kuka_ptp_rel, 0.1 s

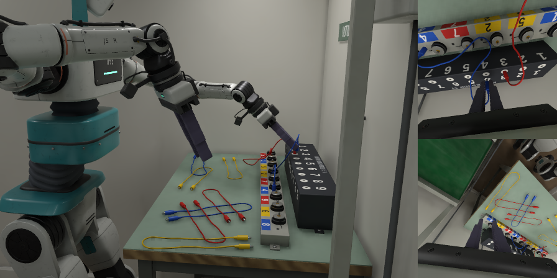R joints 114 71 -104 128 90 -70 29, 438 -236 1031, 37 20 -91, -48 87 0, 26. L joints 62 47 -65 88 41 -57 45, 687 289 926, 71 0 -71, 0 100 0, 11. Torso joints 378. Base. Camera 551 -1053 1251, -12 97 -22, 99 12 1

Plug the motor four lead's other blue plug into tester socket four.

L: PTP_REL {A1 -0.41, A2 -0.11, A3 -0.06, A4 -0.23, A5 -0.37, A6 0.43, A7 0.15}
L: GRIP(0.1)
